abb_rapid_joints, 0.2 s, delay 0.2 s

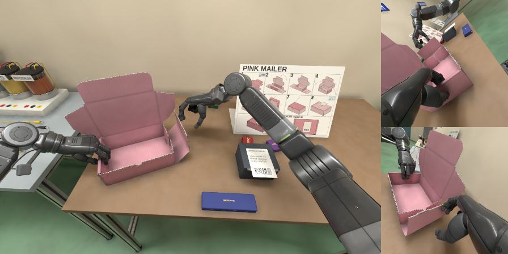R joints 64 18 -47 74 81 -71 -14, 554 2 129, -14 28 -95, 53 83 17, 48, tips 15 16 124, 24 79 126, 6 78 125, -10 40 66, -21 39 59. L joints 20 58 -10 96 102 -76 -61, 423 320 50, 8 -18 -98, -31 93 -20, 3, tips 16 -43 123, 25 -62 125, 5 -61 124, -10 -44 57, -22 -41 51. Torso joints 308. Base. Head 0 42. Camera 88 0 543, 72 0 -69, 0 -100 0
T_ROB_R: MoveAbsJ [64.1,18.2,-46.6,74.0,80.8,-70.6,-14.2], vmax, fine, tool0;
T_ROB_R: g_MoveTo 47.7;
T_ROB_R: Set_thumb [15.3,15.7,124.4];
T_ROB_R: Set_index [24.3,78.8,126.0];
T_ROB_R: Set_middle [6.5,77.9,125.4];
T_ROB_R: Set_ring [-10.2,40.4,66.0];
T_ROB_R: Set_little [-21.4,38.5,59.2];
T_ROB_L: MoveAbsJ [20.1,57.7,-10.5,96.2,101.5,-76.5,-60.8], vmax, fine, tool0;
T_ROB_L: g_MoveTo 3.2;
T_ROB_L: Set_thumb [15.7,-43.4,122.7];
T_ROB_L: Set_index [24.6,-61.5,125.1];
T_ROB_L: Set_middle [5.4,-61.5,124.0];
T_ROB_L: Set_ring [-10.0,-43.6,57.3];
T_ROB_L: Set_little [-21.9,-41.5,51.0];
Set_torso [307.7];
Set_base [0.0,0.0,0.0];
Set_head [-0.1,42.0];

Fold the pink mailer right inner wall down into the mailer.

T_ROB_R: MoveAbsJ [63.7,18.0,-46.4,73.9,81.7,-70.6,-17.4], vmax, fine, tool0;
T_ROB_R: g_MoveTo 59.1;
T_ROB_R: Set_thumb [15.3,9.2,124.4];
T_ROB_R: Set_index [24.3,86.5,125.5];
T_ROB_R: Set_middle [6.5,84.9,125.4];
T_ROB_R: Set_ring [-10.2,40.4,66.2];
T_ROB_R: Set_little [-21.0,38.6,58.7];
T_ROB_L: MoveAbsJ [19.7,57.1,-11.3,95.3,100.9,-76.5,-61.2], vmax, fine, tool0;
T_ROB_L: g_MoveTo 0.0;
T_ROB_L: Set_thumb [20.3,-75.4,103.9];
T_ROB_L: Set_index [20.8,-42.9,117.4];
T_ROB_L: Set_middle [5.3,-45.8,116.3];
T_ROB_L: Set_ring [-10.0,-43.1,56.5];
T_ROB_L: Set_little [-21.4,-41.1,51.4];
Set_base [0.0,-0.1,0.0];
